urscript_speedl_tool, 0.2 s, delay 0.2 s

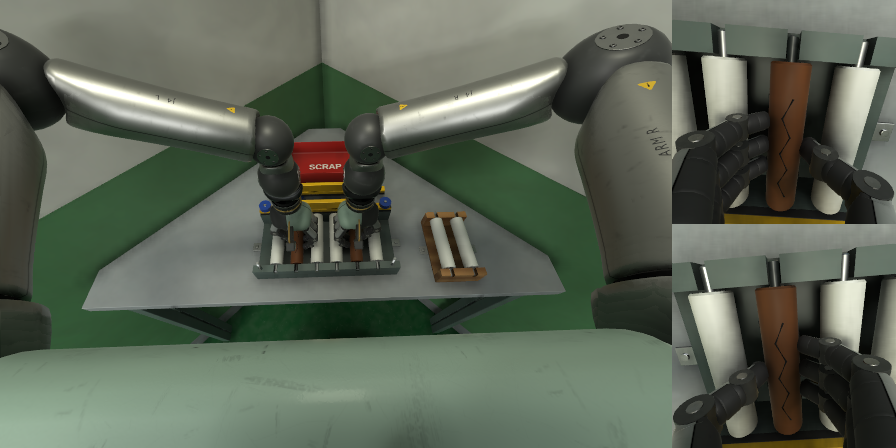R 50 586 318, 0 100 0, -100 0 -3, 24, tips 0 -22 144, 23 20 146, 0 20 146, -23 20 146. L -99 587 313, 1 100 0, -100 1 -3, 24, tips 0 22 144, 23 -20 146, 0 -20 146, -23 -20 146. Base. Head -2 59. Camera 640, 0 86 51, 100 0 0

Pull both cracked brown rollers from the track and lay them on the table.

speedl(in_tool([-0.002, -0.001, -0.032, 0.03, 0.29, 0.00]), a=5) # right
rq_move(237) # right
set_thumb([0.000, 0.005, 0.000]) # right
set_index([0.000, 0.000, 0.000]) # right
set_middle([0.000, 0.000, 0.000]) # right
set_ring([0.000, 0.000, 0.000]) # right
speedl(in_tool([-0.002, -0.003, -0.032, 0.01, 0.29, 0.00]), a=5) # left
rq_move(236) # left
set_thumb([0.000, 0.000, 0.000]) # left
set_index([0.000, 0.000, 0.000]) # left
set_middle([0.000, 0.006, -0.003]) # left
set_ring([0.000, 0.000, 0.000]) # left
set_base([0.000, 0.000, 0.00])
set_head([0.00, 0.00])
